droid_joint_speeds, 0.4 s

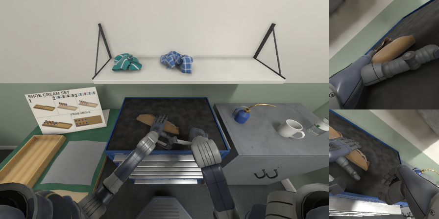R joints -51 1 22 133 -28 -98 33, 381 -131 1037, 12 2 -99, 96 -27 11, 26, tips 15 26 125, 21 67 125, 4 67 125, -13 68 122, -27 70 109. L joints 44 14 -81 93 -15 -40 32, 523 20 915, 38 -10 -92, -87 28 -39, 96, tips 122 -1 32, 26 -143 96, 4 -153 102, -18 -145 97, -40 -123 84. Torso joints 686. Base. Head 0 46. Camera 112 0 1549, 70 0 -72, 0 -100 0

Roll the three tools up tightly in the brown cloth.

[0.00, 0.00, 0.00, 0.00, 0.00, 0.00, 0.00, 0.73, 0.000, 0.000, 0.000, 0.000, 0.000, 0.000, 0.000, 0.000, 0.000, 0.000, 0.000, 0.000, 0.000, 0.000, 0.000, -0.21, 0.12, 0.12, -0.10, 0.01, 0.00, 0.13, 0.00, 0.000, 0.000, 0.000, 0.000, 0.000, 0.000, 0.000, 0.000, 0.000, 0.000, 0.000, 0.000, 0.000, 0.000, 0.000, 0.000, 0.000, 0.000, 0.000, 0.00, 0.00]
